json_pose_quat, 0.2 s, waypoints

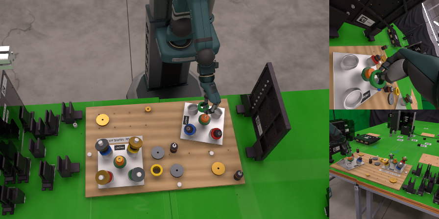R 508 2 136, 16 -24 -96, 94 32 7, 3, tips 15 37 124, 22 55 125, 4 54 126. Base. Camera 1157 -405 1448, -46 15 -88, 22 97 6
{"arm": {"position": [0.508, 0.002, 0.136], "rotation": [0.135, 0.580, 0.802, -0.051], "gripper": 0.003, "thumb": [0.015, 0.037, 0.124], "index": [0.022, 0.055, 0.125], "middle": [0.004, 0.054, 0.126]}, "base": [0.000, 0.000, 0.000]}

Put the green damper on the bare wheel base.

{"arm": {"position": [0.502, 0.033, 0.135], "rotation": [0.147, 0.526, 0.835, -0.067], "gripper": 0.001, "thumb": [0.015, 0.044, 0.122], "index": [0.021, 0.050, 0.123], "middle": [0.004, 0.051, 0.124]}}
